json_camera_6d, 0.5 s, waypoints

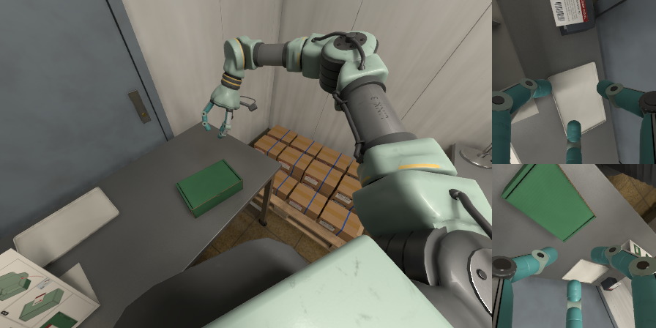R -100 -118 614, -34 79 51, -47 32 -82, 44, tips 0 -30 147, 26 15 147, -26 15 147. L -761 202 346, -40 48 78, -84 -54 -10, 59, tips 0 37 147, 32 -18 147, -33 -19 147. Base. Camera 733, 0 -67 -75
{"right": {"position": [-0.100, -0.118, 0.614], "rotation": [0.812, 0.520, -0.265, -0.473, 0.321, -0.821], "gripper": 0.044, "thumb": [0.000, -0.030, 0.147], "index": [0.026, 0.015, 0.147], "middle": [-0.026, 0.015, 0.147]}, "left": {"position": [-0.761, 0.202, 0.346], "rotation": [-0.372, 0.695, -0.615, -0.836, -0.539, -0.102], "gripper": 0.059, "thumb": [0.000, 0.037, 0.147], "index": [0.032, -0.018, 0.147], "middle": [-0.033, -0.019, 0.147]}, "base": [0.000, 0.000, 0.000]}

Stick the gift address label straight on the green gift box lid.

{"right": {"position": [-0.102, -0.118, 0.614], "rotation": [0.813, 0.520, -0.263, -0.474, 0.325, -0.819], "gripper": 0.044, "thumb": [0.000, -0.030, 0.147], "index": [0.026, 0.015, 0.147], "middle": [-0.026, 0.015, 0.147]}, "left": {"position": [-0.762, 0.203, 0.346], "rotation": [-0.372, 0.696, -0.614, -0.837, -0.537, -0.101], "gripper": 0.059, "thumb": [0.000, 0.038, 0.147], "index": [0.032, -0.018, 0.147], "middle": [-0.033, -0.019, 0.147]}, "base": [-0.078, 0.136, -0.118]}
